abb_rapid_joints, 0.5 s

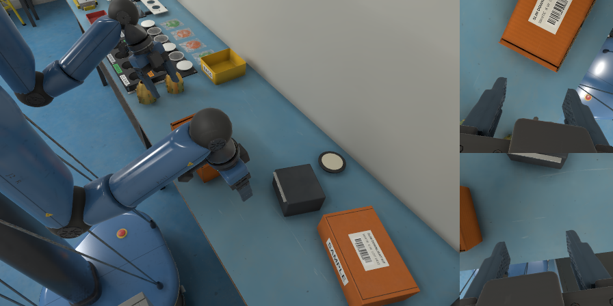R joints 13 -4 127 5 -108 -14, 430 -281 985, 26 1 -96, 5 -100 0, 70. L joints -7 -5 130 15 -109 -59, 417 124 1001, 23 -27 -93, -93 -33 -14, 70. Torso joints 758. Base. Camera 218 -615 1578, 32 55 -77, 87 -50 0
T_ROB_R: MoveAbsJ [13.2,-3.6,126.8,4.5,-108.5,-14.0], vmax, fine, tool0;
T_ROB_R: g_MoveTo 70.3;
T_ROB_L: MoveAbsJ [-6.5,-4.9,130.0,14.5,-108.9,-58.8], vmax, fine, tool0;
T_ROB_L: g_MoveTo 70.1;
Set_torso [757.7];
Set_base [0.0,0.0,0.0];

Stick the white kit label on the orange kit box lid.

T_ROB_R: MoveAbsJ [13.1,-3.5,126.9,4.4,-108.8,-13.9], vmax, fine, tool0;
T_ROB_L: MoveAbsJ [-4.3,-6.0,130.9,15.6,-108.4,-59.1], vmax, fine, tool0;
Set_base [0.1,-0.1,0.0];
